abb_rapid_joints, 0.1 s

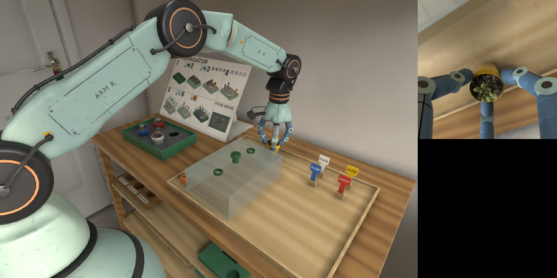R joints 98 58 60 11 65 -46, -117 -653 58, 0 1 -100, 55 -84 0, 40, tips 0 -29 146, 24 13 146, -25 14 146. Torso joints 208. Base. Camera -474 -19 474, 63 -60 -49, -70 -72 -3
MoveAbsJ [97.8,57.6,59.8,11.4,64.8,-46.1], vmax, fine, tool0;
g_MoveTo 40.3;
Set_thumb [0.0,-29.0,146.0];
Set_index [23.8,13.4,146.3];
Set_middle [-24.6,13.7,146.1];
Set_torso [207.6];
Set_base [0.0,0.0,0.0];

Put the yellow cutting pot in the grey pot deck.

MoveAbsJ [97.8,57.6,59.8,11.4,64.9,-46.0], vmax, fine, tool0;
g_MoveTo 25.3;
Set_thumb [0.0,-19.9,143.5];
Set_index [11.7,7.1,141.1];
Set_middle [-12.1,7.5,141.6];
Set_base [-0.1,0.0,0.0];
